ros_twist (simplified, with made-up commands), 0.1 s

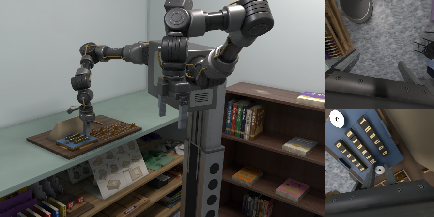R 397 -371 55, 0 0 -100, 3 -100 0, 26. L 383 504 420, 0 0 -100, 0 100 0, 110. Base. Camera 888 1362 762, -46 -84 -30, -88 47 4

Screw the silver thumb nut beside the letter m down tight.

right_twist: {linear: {x: 0.001, y: 0.000, z: 0.009}, angular: {x: 0.00, y: 0.00, z: 0.13}}
right_gripper: {position: 0.041}
left_twist: {linear: {x: 0.000, y: 0.000, z: 0.000}, angular: {x: 0.00, y: 0.00, z: 0.00}}
left_gripper: {position: 0.110}
cmd_vel: {linear: {x: 0.000, y: 0.000}, angular: {z: 0.00}}
